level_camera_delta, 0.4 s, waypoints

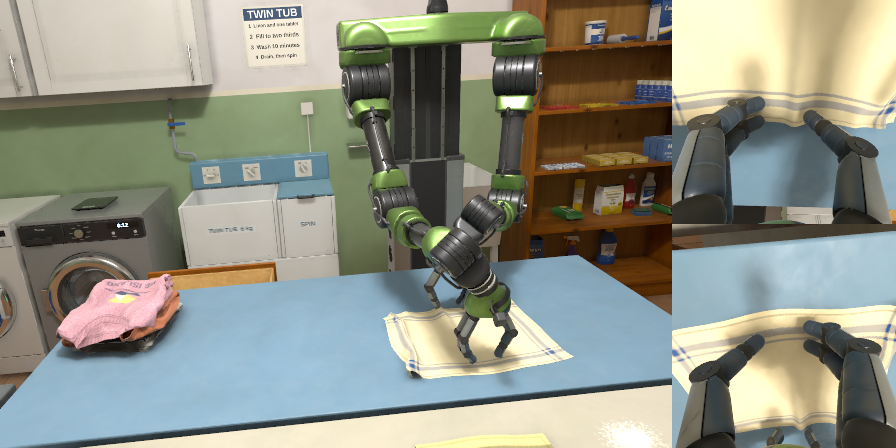R 273 571 858, -2 100 -1, -99 -2 -10, 42, tips 0 -30 145, 12 29 147, -12 29 147. L 251 571 1082, -2 100 0, -99 -2 -10, 42, tips 0 30 146, 12 -29 147, -12 -29 147. Base. Camera 1458, -2 31 95, 100 6 0

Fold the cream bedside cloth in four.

R501521499500501501501t500500500i500501500m500500500 L499520500500500499501t500500500i500499500m500500500 B500500500
